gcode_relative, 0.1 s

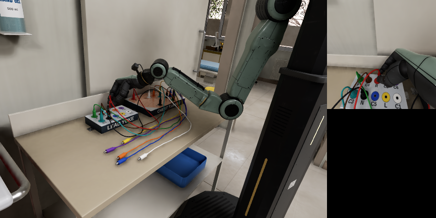R 424 486 83, -4 59 -80, 99 12 3, 0, tips 18 44 149, 22 70 151, 8 54 75, -13 51 67. Base. Camera -378 748 424, 76 -51 -40, -52 -85 9

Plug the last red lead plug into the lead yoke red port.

G91 G1 X-0.2 Y3.9 Z-1.1 A-0.6 B2.4 C-0.1 S0.0
M100 (thumb) 0.5 2.6 -0.4
M100 (index) 0.3 -1.9 -0.9
